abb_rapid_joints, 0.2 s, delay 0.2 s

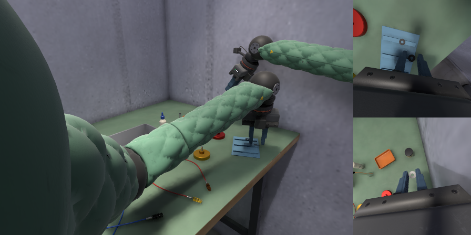R joints 66 27 -59 68 -114 63 -6, 1076 -147 155, 46 36 -81, 61 -79 0, 19. L joints 53 5 -61 81 -139 95 37, 830 -169 23, 17 -7 -98, -37 -93 0, 28. Torso joints 704. Camera 172 168 387, 93 -8 -36, -10 -99 -4
T_ROB_R: MoveAbsJ [66.4,27.2,-59.1,68.1,-114.1,62.7,-5.6], vmax, fine, tool0;
T_ROB_R: g_MoveTo 19.4;
T_ROB_L: MoveAbsJ [52.9,5.3,-60.7,80.7,-138.9,94.8,37.2], vmax, fine, tool0;
T_ROB_L: g_MoveTo 28.2;
Set_torso [704.3];

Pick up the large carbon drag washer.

T_ROB_R: MoveAbsJ [66.5,27.2,-59.1,68.0,-114.1,62.7,-5.6], vmax, fine, tool0;
T_ROB_R: g_MoveTo 16.9;
T_ROB_L: MoveAbsJ [52.6,5.4,-61.0,80.6,-139.2,94.2,37.2], vmax, fine, tool0;
